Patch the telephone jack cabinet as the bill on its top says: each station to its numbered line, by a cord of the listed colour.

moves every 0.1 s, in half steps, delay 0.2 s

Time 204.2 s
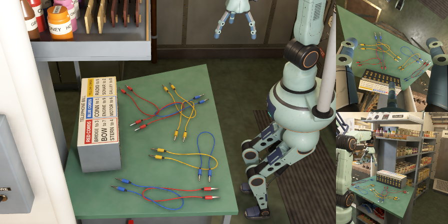C540 R566672578500600500501500400142t500418647i571541647m429541647e645624614

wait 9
R498500501t500501500i499500500m501500500
R489506504498504501500t500512500i490494500m510494500
R476514511498508501500
R456524520497514503500t500510499i491495499m509495499
R439532526495520504500t500507499i491495499m509495499
R427540533495524504500t500506500i490495500m510495500
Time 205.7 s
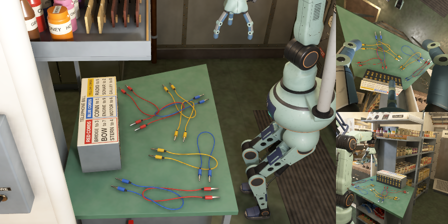C540 R564674579499600499498499400128t500428647i562536647m438536647e644624613

R419544536494526506500t500505500i490494500m510494500
R419542536494528506500t500506500i489494500m511494500
R419542536494528506500t500507500i490494500m510494500
R423542534496526508500t500508500i490494500m510494500
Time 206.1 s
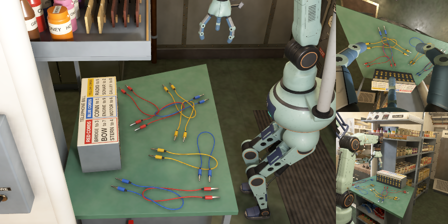C540 R548682586496600495481494402106t500436647i552530647m449530647e635625610

R430538530496522508500t500509500i490494495m510494495
R450526520498516505500t500509500i490494492m510494492
R469516513498510505500t500509500i488493487m512493487
R488508507499506504500t500511496i490494490m511494490
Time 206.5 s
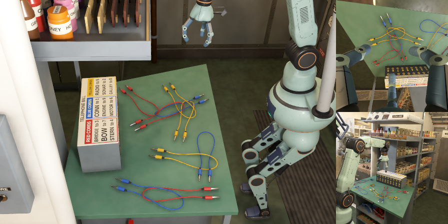C540 R530692593491599492461489408076t500447646i537521644m463521644e622629609

Rt500512492i490494494m510494494
Rt500512489i491495498m508495498
Rt500513490i495497500m505497500
Rt500510494i497498500m503498500
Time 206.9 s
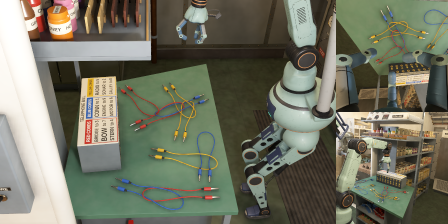C540 R527693594488599492458488410050t500459643i525515633m475515633e621629609

Rt500507497m502499500 B502503500
Rt500505499 B507509501
Rt500504500 B513516503
Rt500494502i497498499m503499499 B517522504
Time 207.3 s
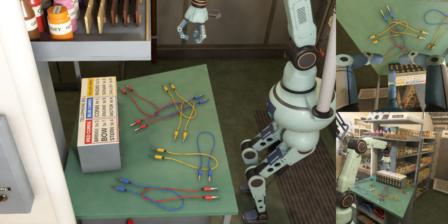C540 R527693594488599492458488410033t500473633i520511633m480511633e621629609

Rt500502500i499500500m501500500 B521527504
Rm499500500 B524530504
B526533504
R497500499i501500500m499500500 B527534505
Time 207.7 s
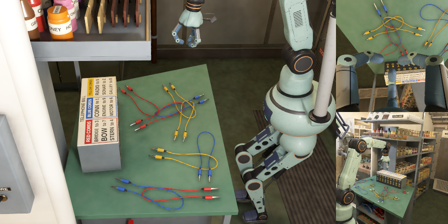C540 R520693584488599492459488410030t500473634i518510632m482511632e614629600

B526534505
B524531505
B522527504
B518523503
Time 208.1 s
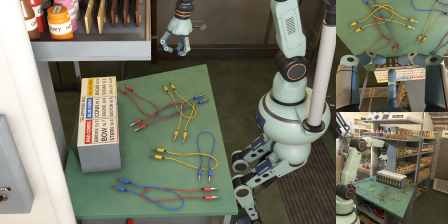C540 R509693567488599492460488409028t500477633i519511632m481511632e603629584

B514518502
B509511502
B504505501
hold
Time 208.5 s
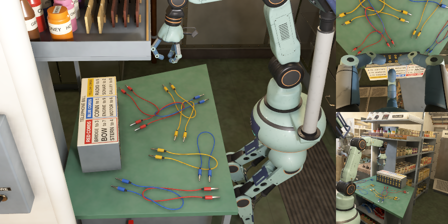C540 R501693555489599492461488409028t500477633i519511632m481511632e595629573

hold
hold
hold
hold
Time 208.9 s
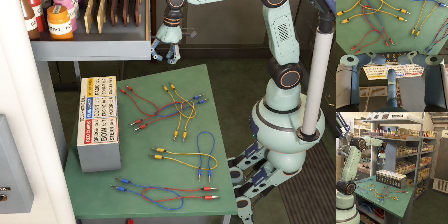C540 R501693554489599492461488409028t500477633i519511632m481511632e594629572

R500506500
R500516500e500516500
R500526500e500532500
R503534501e500544500
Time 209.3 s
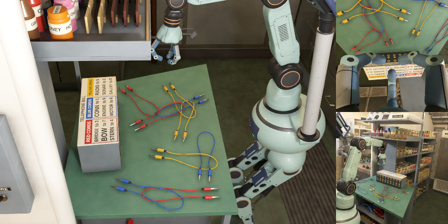C540 R501693554489599492461488409028t500477633i519511632m481511632e594629572

R503538501500500500500e500544500
R500548500e500544500
R497548499e500542500
R499544498e500542500
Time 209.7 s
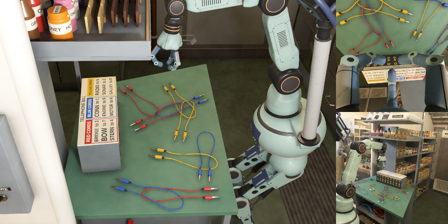C540 R501701554489599492461488409028t500477633i519511632m481511632e594637572

R500538500e500540500
R500538500e500540500
R498540501e500540500
R498542501e500540500
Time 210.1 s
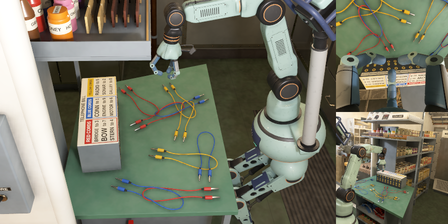C540 R501711554489599492461488409028t500477633i519511632m481511632e594646572

R500540500e500540500
R500542500e500540500
R500544500e498540501
R498540501e498540501
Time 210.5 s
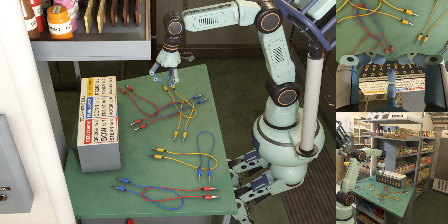C540 R501720554489599492461488409028t500477633i519511632m481511632e594655572

R498540501e498540501
R500542500e498540501
R500542500e498540501
R500538500e498540501
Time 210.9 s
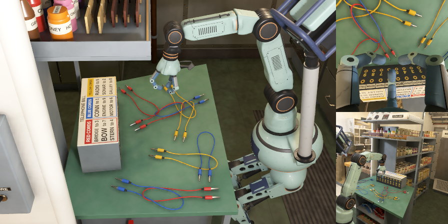C540 R500730554489599492461488409028t500477633i519511632m481511632e594664572

R499538498e498540501
R499538498e498540501
R500538500e501542502
R501536502e501542502
